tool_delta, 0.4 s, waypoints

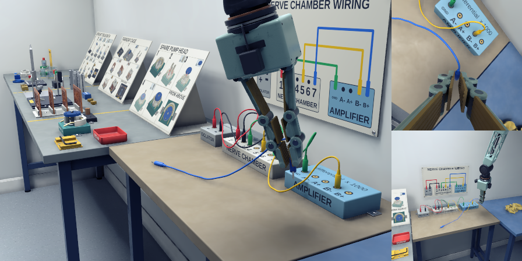R 168 261 778, 29 96 -2, 85 -27 -45, 10. Camera 405, 0 27 96, 100 1 0

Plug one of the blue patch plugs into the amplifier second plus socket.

R544544516501533543490
